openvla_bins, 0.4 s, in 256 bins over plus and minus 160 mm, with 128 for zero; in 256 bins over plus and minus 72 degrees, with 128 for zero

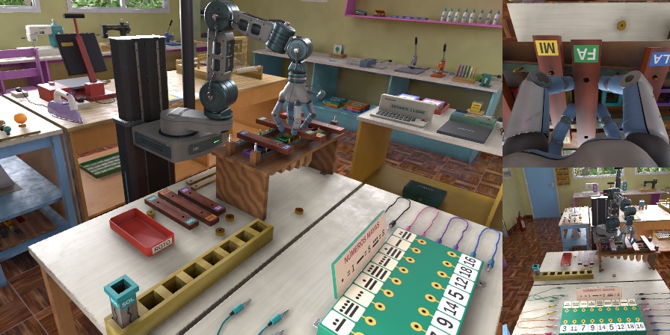R 144 -142 1225, -4 90 44, -100 0 -10, 52, tips 0 -35 156, 36 0 157, 0 36 157, -35 0 157. Base. Camera 642, 5 -90 -44

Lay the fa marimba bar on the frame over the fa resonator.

128 142 135 128 128 128 60 128 128 128 128 128 128 128 128 128 128 128 128 128 128 128
